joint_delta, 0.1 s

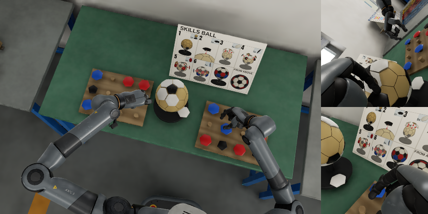R joints 20 51 -14 120 67 -77 44, 541 -168 955, -24 47 -85, 97 17 -18, 17, tips 16 23 124, 26 70 125, 6 44 75, -13 40 67. L joints 59 95 -59 119 132 -28 -57, 568 199 1020, 37 -25 -89, -29 88 -36, 12, tips 16 -28 123, 25 -66 124, 6 -45 64, -14 -43 56. Torso joints 628. Base. Camera 103 66 2334, 32 4 -95, 13 -99 0

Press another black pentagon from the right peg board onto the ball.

R471508515493534516411499t500500500i500500500m500500500r500500500 L509497510510508480445488t501494499i500506498m500500500r500500500
